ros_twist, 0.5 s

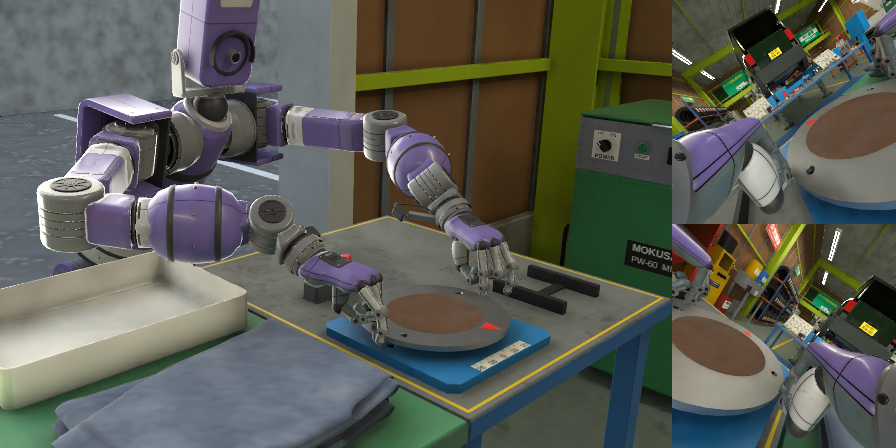R 679 -293 37, 41 -2 -91, 91 -3 41, 0, tips 21 44 81, 17 49 125, 6 44 74, -11 73 122. L 760 -62 39, 35 -19 -92, -80 45 -40, 0, tips 22 -44 80, 18 -45 123, 6 -44 75, -11 -71 121. Base. Camera 1135 -1159 505, -49 82 -30, 85 52 1

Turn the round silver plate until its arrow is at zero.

right_twist: {linear: {x: -0.030, y: 0.010, z: 0.001}, angular: {x: 0.00, y: 0.00, z: 0.00}}
right_gripper: {position: 0.000}
right_thumb: {thumb_x: 0.000, thumb_y: 0.000, thumb_z: 0.000}
right_index: {index_x: 0.000, index_y: 0.000, index_z: 0.000}
right_middle: {middle_x: 0.000, middle_y: 0.000, middle_z: 0.000}
right_ring: {ring_x: 0.000, ring_y: 0.000, ring_z: 0.000}
left_twist: {linear: {x: 0.030, y: -0.016, z: 0.000}, angular: {x: 0.00, y: 0.00, z: 0.00}}
left_gripper: {position: 0.000}
left_thumb: {thumb_x: 0.000, thumb_y: 0.000, thumb_z: 0.000}
left_index: {index_x: 0.000, index_y: 0.000, index_z: 0.000}
left_middle: {middle_x: 0.000, middle_y: 0.000, middle_z: 0.000}
left_ring: {ring_x: 0.000, ring_y: 0.000, ring_z: 0.000}
cmd_vel: {linear: {x: 0.000, y: 0.000}, angular: {z: 0.000}}
